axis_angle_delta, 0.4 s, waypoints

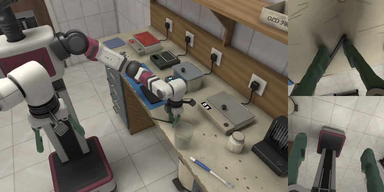R 524 52 326, 0 0 -100, 0 -100 0, 100. L 396 515 16, 0 -4 -100, 100 -9 0, 28. Camera 974 120 808, -68 30 -67, 44 89 -5

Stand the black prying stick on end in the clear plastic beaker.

right position: 0.1 0.0 -0.1; rotation: 0.28 0.39 0.88 0.1
left position: 1.5 -1.6 -0.1; rotation: -0.02 -0.01 1.00 16.1; gripper: 2.8
